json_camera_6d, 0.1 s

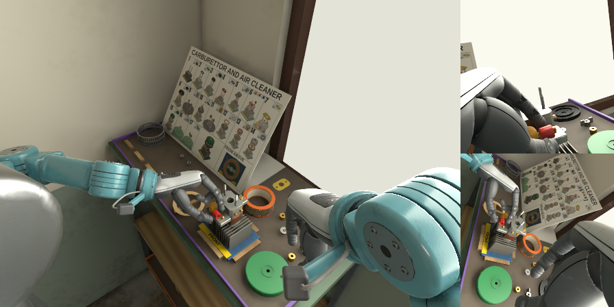R 93 135 398, -4 77 64, -16 -64 75, 15, tips 15 26 124, 15 68 125, 6 43 74. L -35 125 623, 63 73 26, -72 68 -14, 9, tips 15 -29 124, 15 -63 125, 7 -44 74. Base. Camera 620, 4 -77 -64
{"right": {"position": [0.093, 0.135, 0.398], "rotation": [-0.986, 0.072, -0.147, -0.159, -0.638, 0.753], "gripper": 0.015, "thumb": [0.015, 0.026, 0.124], "index": [0.015, 0.068, 0.125], "middle": [0.006, 0.043, 0.074]}, "left": {"position": [-0.035, 0.125, 0.623], "rotation": [0.278, 0.099, -0.956, -0.724, 0.675, -0.140], "gripper": 0.009, "thumb": [0.015, -0.029, 0.124], "index": [0.015, -0.063, 0.125], "middle": [0.007, -0.044, 0.074]}, "base": [0.000, 0.000, 0.000]}

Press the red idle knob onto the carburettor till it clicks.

{"right": {"position": [0.093, 0.135, 0.398], "rotation": [-0.986, 0.072, -0.147, -0.159, -0.638, 0.753], "gripper": 0.015, "thumb": [0.016, 0.026, 0.124], "index": [0.015, 0.068, 0.125], "middle": [0.006, 0.044, 0.074]}, "left": {"position": [-0.035, 0.126, 0.624], "rotation": [0.279, 0.100, -0.955, -0.724, 0.675, -0.141], "gripper": 0.008, "thumb": [0.015, -0.031, 0.124], "index": [0.015, -0.062, 0.125], "middle": [0.006, -0.044, 0.075]}, "base": [0.000, 0.000, 0.000]}
